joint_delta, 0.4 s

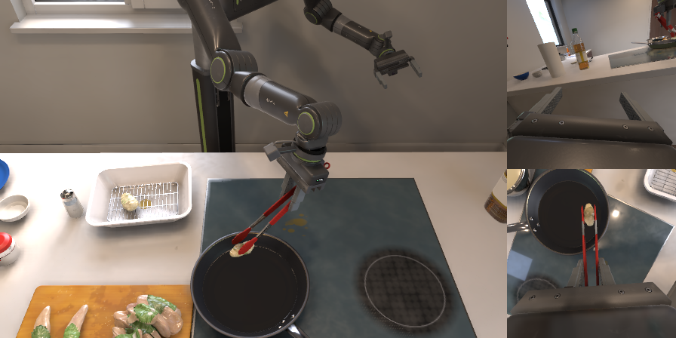R joints 59 28 39 7 -103 -85, 673 -446 168, -7 -24 -97, -96 27 0, 25. L joints -2 28 83 -58 40 -116, 543 305 77, 81 -59 -7, -58 -76 -30, 110. Torso joints 875. Camera 1017 -910 844, -49 50 -71, 71 70 0

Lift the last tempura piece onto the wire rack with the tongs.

R486507521512500506497 L500500500500500500500
